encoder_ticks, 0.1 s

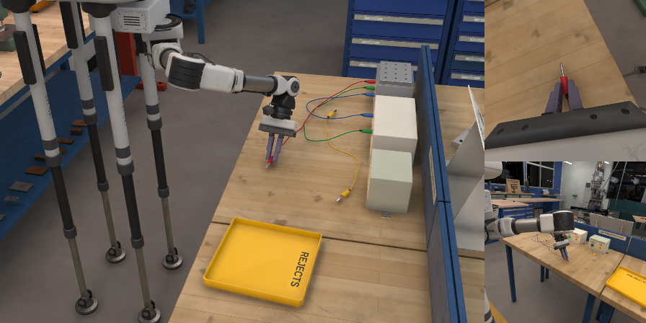R joints 66 104 -107 118 -103 99 152, 635 -204 27, -11 -56 -82, -98 19 0, 12. Torso joints 645. Base. Camera 845 -1646 971, -17 82 -55, 98 20 -1
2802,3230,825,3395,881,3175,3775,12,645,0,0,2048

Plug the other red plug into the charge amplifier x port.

2794,3265,871,3401,909,3183,3716,0,645,0,0,2048
